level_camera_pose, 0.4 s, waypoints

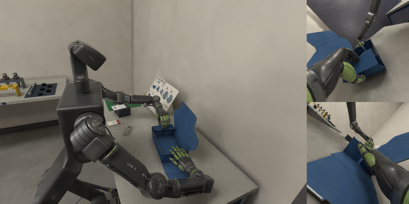R 183 769 686, -26 77 59, -41 -64 65, 28, tips 56 104 74, 28 141 100, 4 153 101, -18 145 97, -40 125 83. L 99 684 966, 16 86 -48, -28 51 81, 57, tips 15 -11 124, 21 -82 125, 4 -83 125, -12 -83 121, -28 -85 109. Base. Camera 1569, 2 45 89, 100 -5 0
R546692421474577559459436565028t500500500i500500500m500500500r500500500l500500500 L525671492516586452472551581057t500500500i500500500m500500500r500500500l500500500 B500500500

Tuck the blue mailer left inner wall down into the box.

R545695421474579556459439567025i502495505l498493506 L528672485510590458477543587056
